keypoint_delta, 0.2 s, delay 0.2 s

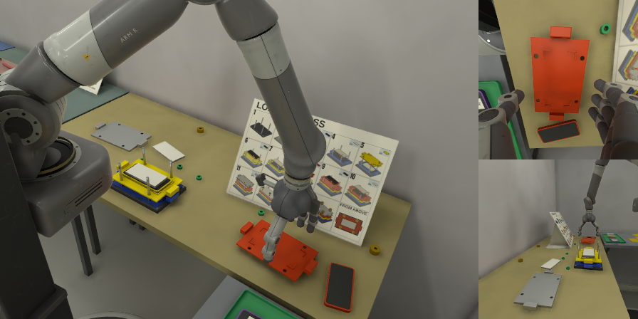R 169 720 681, 1 100 0, 62 0 79, 129, tips 0 -77 176, 30 75 178, 0 75 178, -30 75 178. Base. Camera 794, 4 58 81, 100 -7 0

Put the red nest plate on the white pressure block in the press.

R487514511497500496503501503t500500500i500501499m500501499r500501499 B500500500
